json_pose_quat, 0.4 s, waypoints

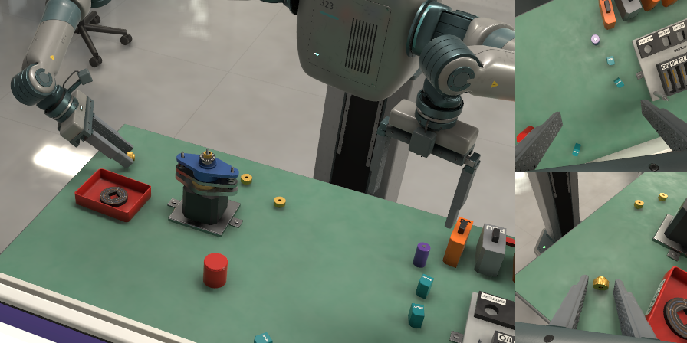R 550 -295 22, -46 53 -71, 76 66 0, 42. L 582 370 266, 0 0 -100, 0 100 0, 128. Camera 1545 633 1051, -68 -40 -62, -56 83 8
{"right": {"position": [0.550, -0.295, 0.022], "rotation": [0.347, -0.384, -0.841, -0.158], "gripper": 0.042}, "left": {"position": [0.582, 0.370, 0.266], "rotation": [0.002, 0.000, 1.000, -0.001], "gripper": 0.128}}

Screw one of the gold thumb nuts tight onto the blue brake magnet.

{"right": {"position": [0.550, -0.295, 0.018], "gripper": 0.017}, "left": {"position": [0.582, 0.370, 0.265]}}
